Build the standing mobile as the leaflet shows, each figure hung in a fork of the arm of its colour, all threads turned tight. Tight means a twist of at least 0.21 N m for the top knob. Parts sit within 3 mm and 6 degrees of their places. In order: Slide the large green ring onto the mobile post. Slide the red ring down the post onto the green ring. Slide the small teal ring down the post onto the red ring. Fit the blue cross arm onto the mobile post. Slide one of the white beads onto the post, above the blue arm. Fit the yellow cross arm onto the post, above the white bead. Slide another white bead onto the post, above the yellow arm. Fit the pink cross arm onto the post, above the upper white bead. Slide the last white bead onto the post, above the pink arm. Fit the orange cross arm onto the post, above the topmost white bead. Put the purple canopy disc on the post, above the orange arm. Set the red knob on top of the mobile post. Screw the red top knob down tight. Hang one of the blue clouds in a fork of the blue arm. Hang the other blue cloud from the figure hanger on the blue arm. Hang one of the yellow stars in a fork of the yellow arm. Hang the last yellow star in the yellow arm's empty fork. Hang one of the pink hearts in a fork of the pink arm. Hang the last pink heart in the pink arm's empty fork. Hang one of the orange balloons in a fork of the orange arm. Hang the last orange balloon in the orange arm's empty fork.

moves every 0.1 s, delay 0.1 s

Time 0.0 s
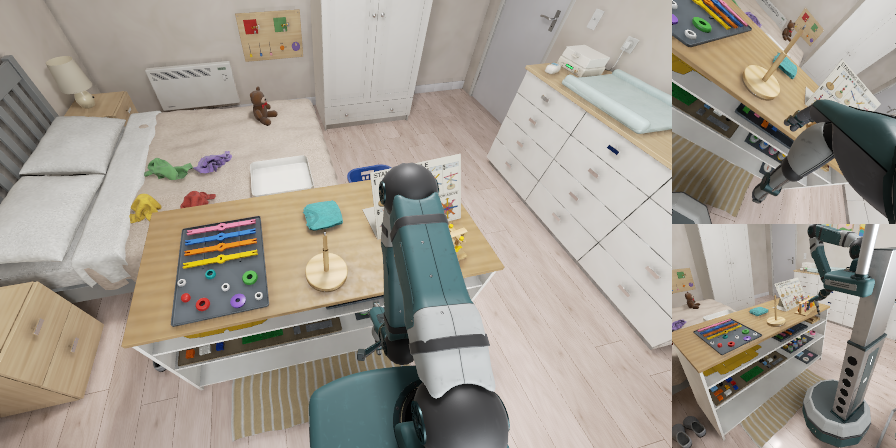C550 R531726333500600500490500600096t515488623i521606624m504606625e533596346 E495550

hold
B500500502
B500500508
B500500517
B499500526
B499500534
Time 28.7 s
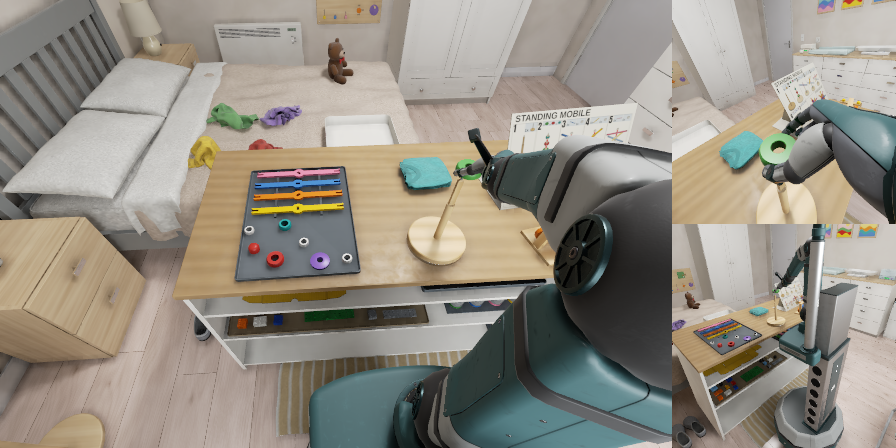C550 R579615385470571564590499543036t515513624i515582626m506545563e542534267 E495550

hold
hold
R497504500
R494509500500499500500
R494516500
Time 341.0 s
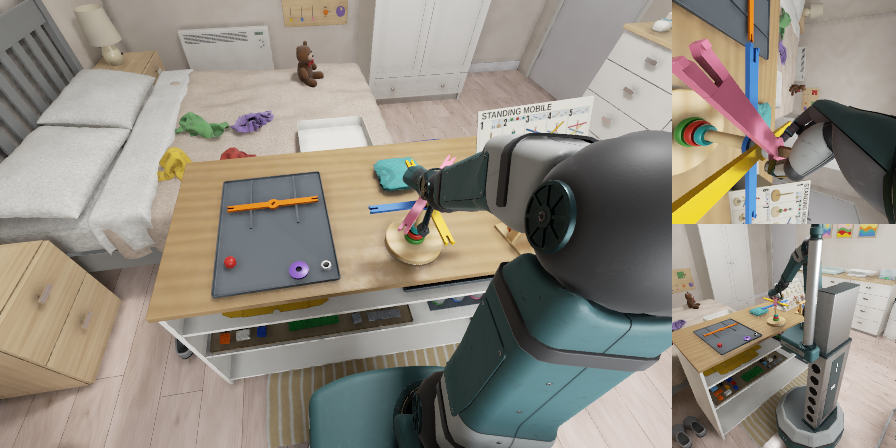C550 R559633387555573542441499581022t515520624i515571626m506544568e543535277 E494550

R500500500t500496500i500504500
Rt500492500i500510500m500500502
Rt500494500i500508500m500499505
Rt500497500i500505500
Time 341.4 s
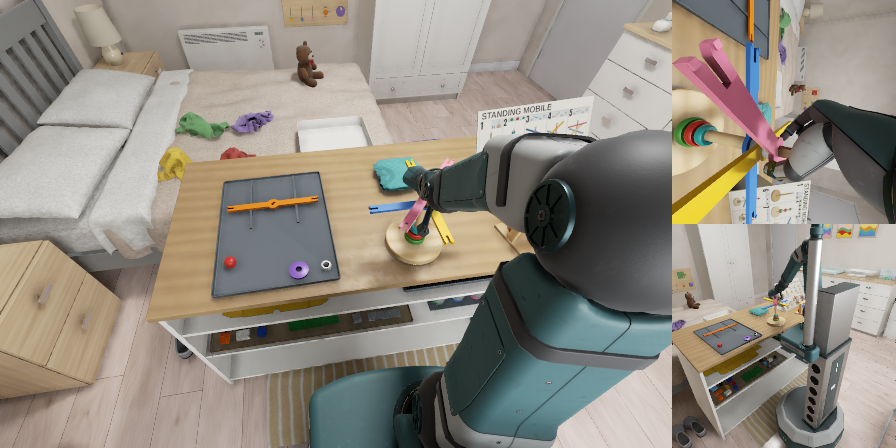C550 R559633387555573542441498581029t515516625i515576626m506545567e543535277 E495550

Rm500499505
Rt500501500i500499500m500500503
hold
hold
R494493494500499500500
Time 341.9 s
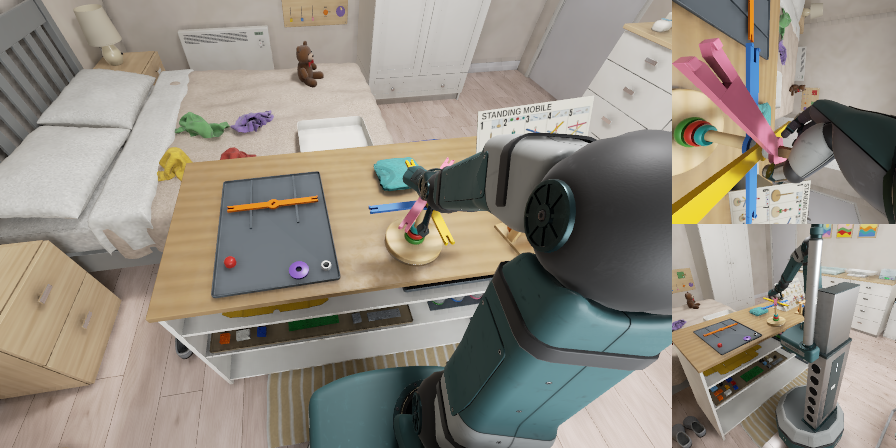C550 R559633387555573542441498581033t515513625i515580626m506543574e543535277 E494550

R488486490500497500500
R490480492
R499480500
R514484515500502499500
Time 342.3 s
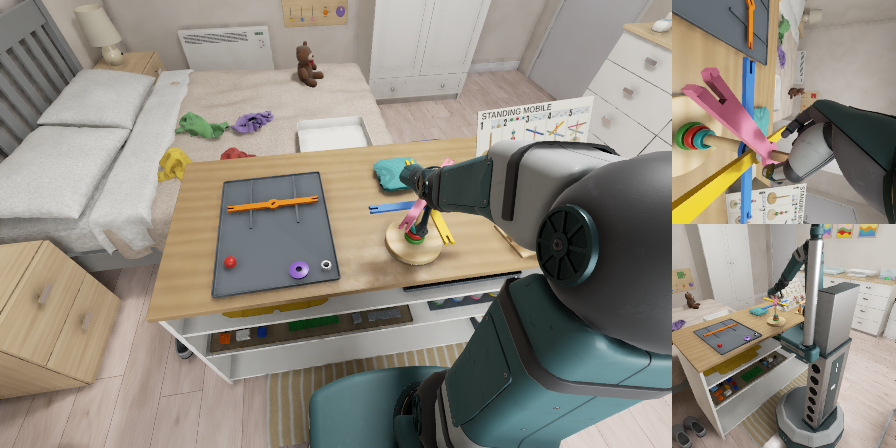C550 R556629384554572543439498579033t515514625i515580626m506544574e542535271 E495550

R527491528500505499500
R534499538500506499500
R535505541500506499500
R531508538501505499500
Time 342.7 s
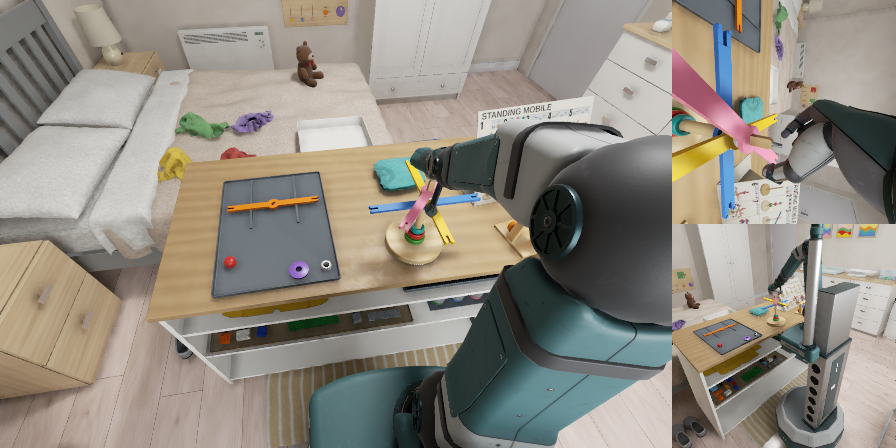C550 R564624394557572540443499582033t515514625i515580626m506544574e543535278 E495550

R526510532501504499500
R518514522
R510517512
R505516504500500499500
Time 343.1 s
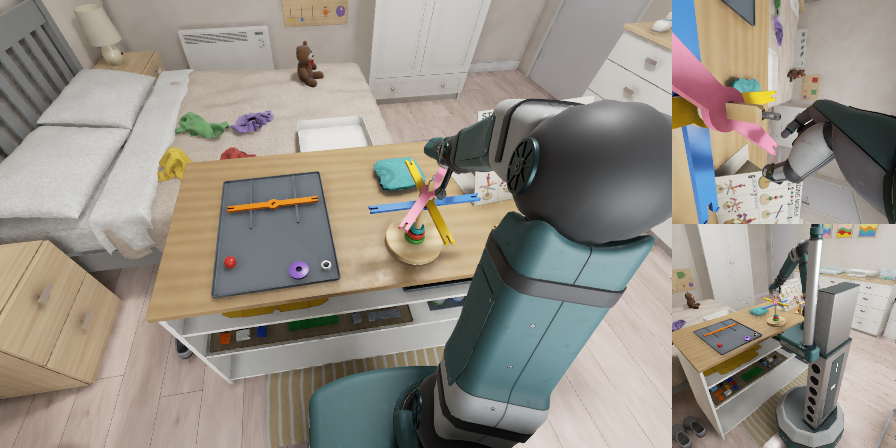C550 R575629407559571537448500585033t515514625i515580626m506544574e547539292 E495550

R503512500
R503507498
R503503498
R502500498
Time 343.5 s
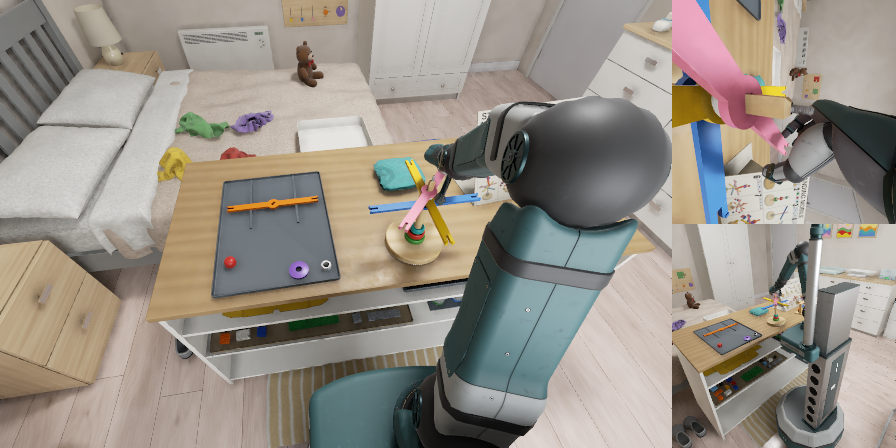C550 R577634408560571537448500585033t515514625i515580626m506544574e548541296 E494550

R501500499500500500500
hold
hold
R499491501
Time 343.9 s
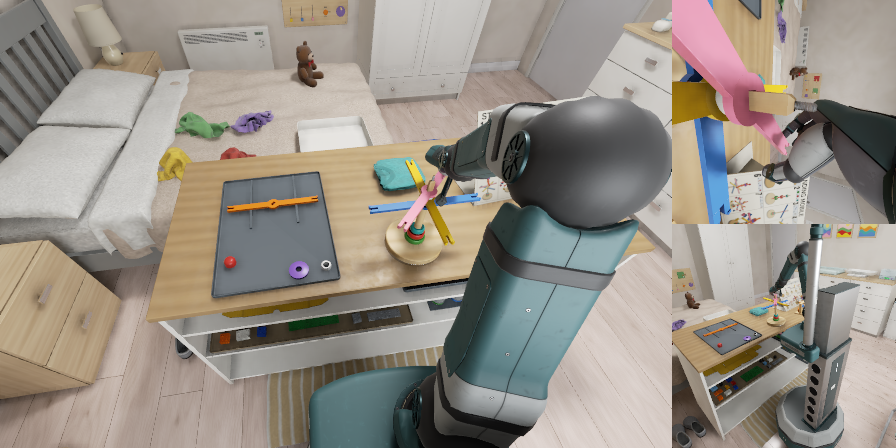C550 R577634407561571537448500585033t515514625i515580626m506544574e548541296 E495550

R496482502500500501500
R490477500500501504500
R483478498500503508500t500505500i500495500
R474481497500504513500t500504499i500496499
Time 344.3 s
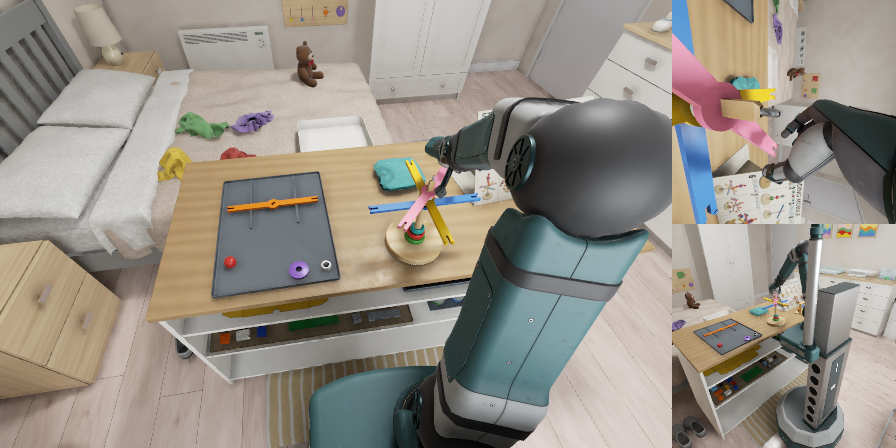C550 R574627407558573536449498586033t515514625i515580626m506544574e547539293 E495550

R467485497500506516500t500504500i500496500
R464487496500507517500t500503499i500495499
R463488496499507517500t500501500i500499500
R463489495498507517500
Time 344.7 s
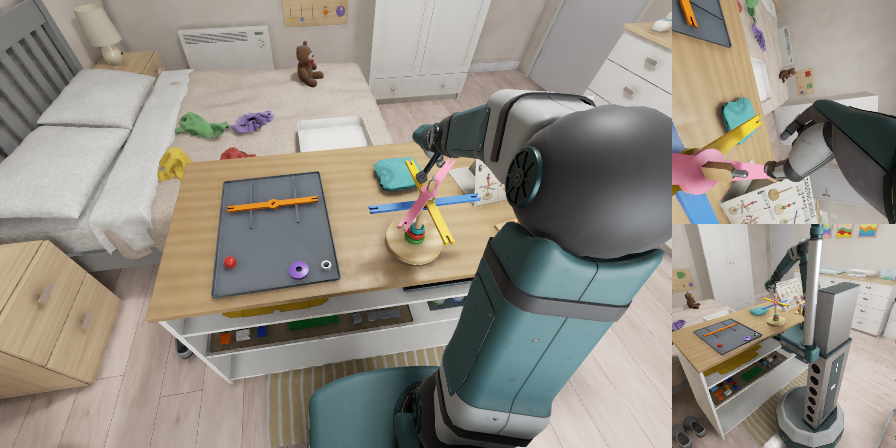C550 R561621406544584532458488590025t515519624i515574625m506544574e545538287 E495550

R463492494498507518500
R462496492498507518500
R462500490497507517500
R462506488497507517500
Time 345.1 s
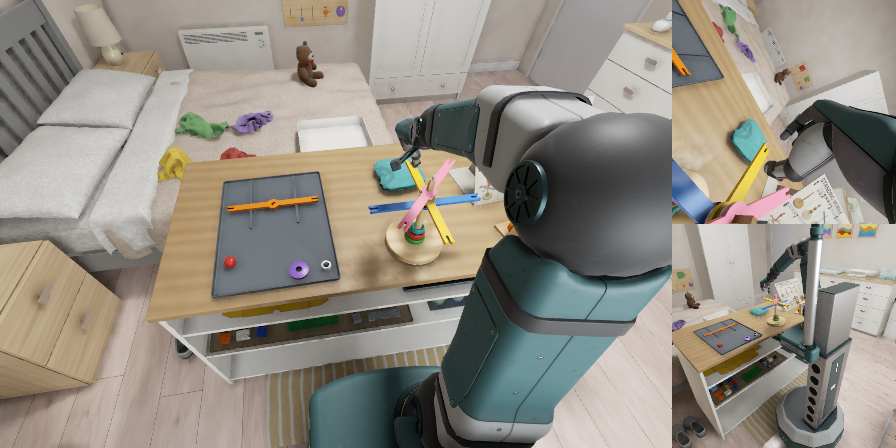C550 R546619403525593526471482594025t515519624i515574625m506544574e542536283 E494550

R462512486496508517500
R461518483496508517500
R461525480496508516500
R463531478496507515500
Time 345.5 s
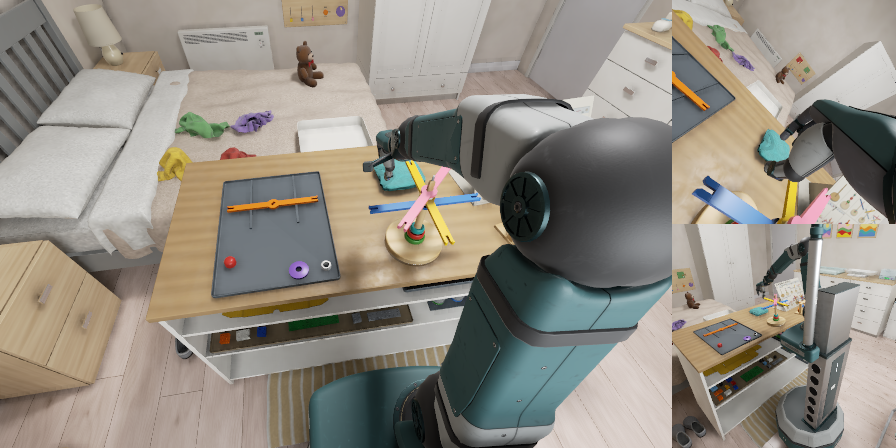C550 R530625396504598519486482597025t515519624i515574625m506544574e541536281 E494550

R466535476495506514500
R468538475495506513500
R470540474495505512500
R473541474496504511500
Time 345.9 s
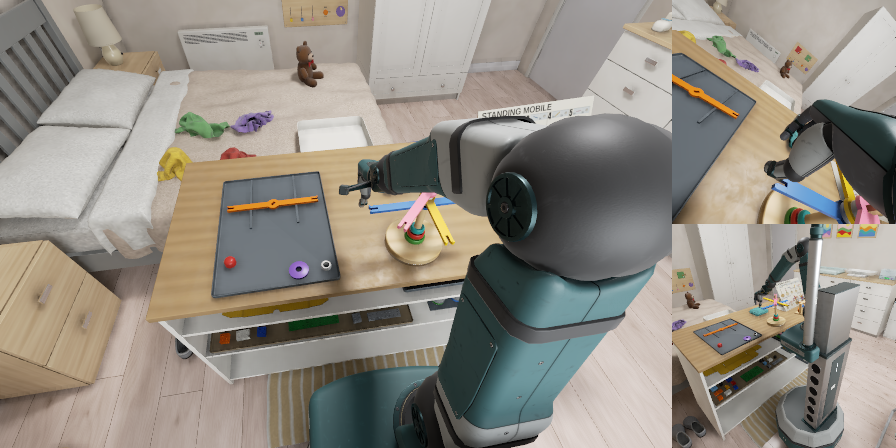C550 R516639386487598513498486599025t515519624i515574625m506544574e539536283 E495550

R475542473496504510500
R476543472496503509500
R477544472495502508500
R480543473496502507500
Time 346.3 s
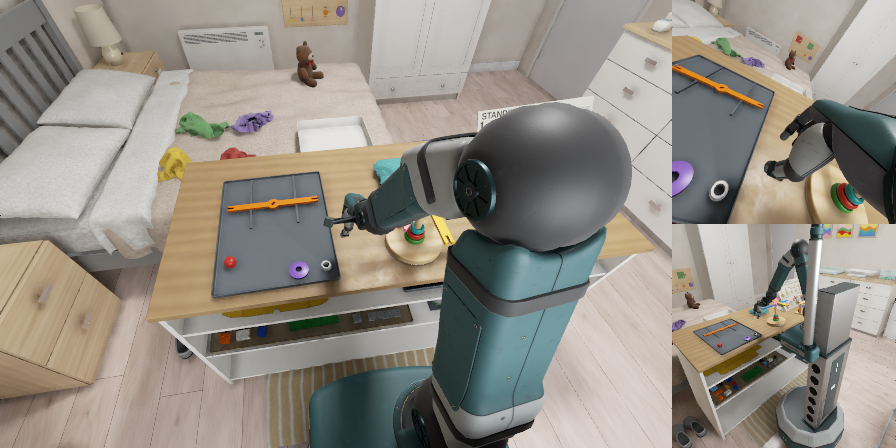C550 R506657375474596509505492600025t515519624i515574625m506544574e535538289 E494550

R482540475496502506500
R486531480497501505500
R490521486498501503500
R494511493499500502500
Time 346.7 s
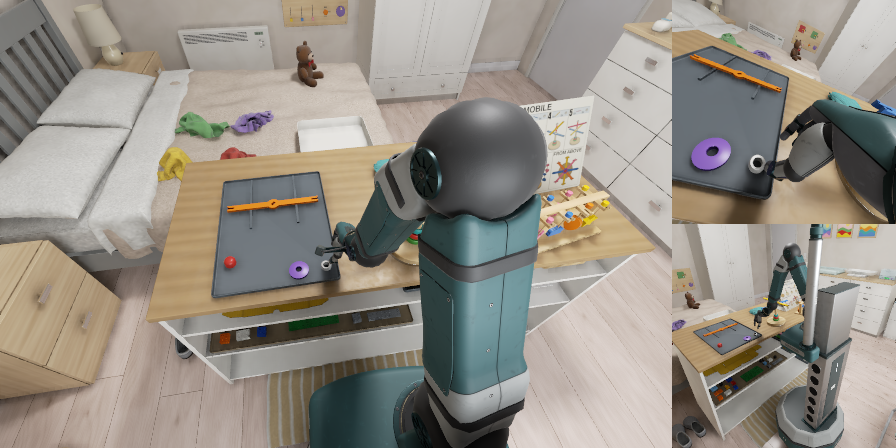C550 R499671366467594505507498600025t515519624i515574625m506544574e530543299 E495550

hold
hold
hold
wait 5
R497509501
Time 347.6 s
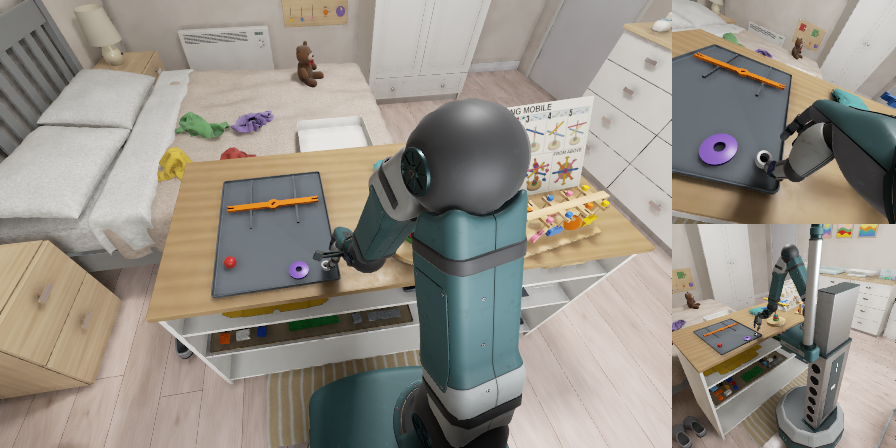C550 R498673365466594504507498600025t515519624i515574625m506544574e528544302 E494550

R495518501500499500500
R494523501
R494521501500499500500
R495517501500499500500
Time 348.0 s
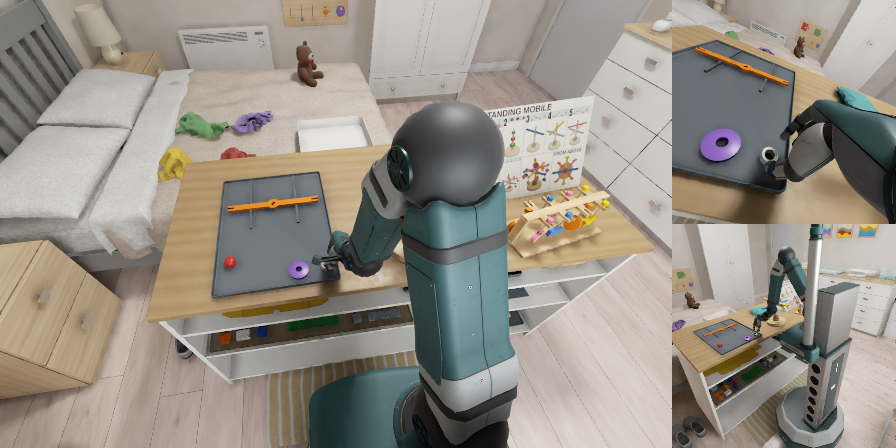C550 R496679365466594504506498600025t515519624i515574625m506544574e526548307 E495550

R496513501
R498508500
hold
hold
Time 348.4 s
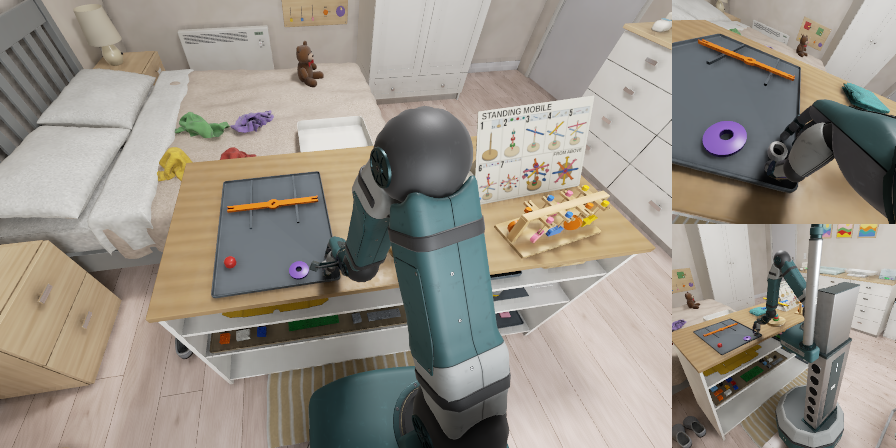C550 R495685365466594503505499600025t515519624i515574625m506544574e523552313 E494550

Rt500504500i500495500
hold
Rt500504500i500495500
Rt500504500i500495500
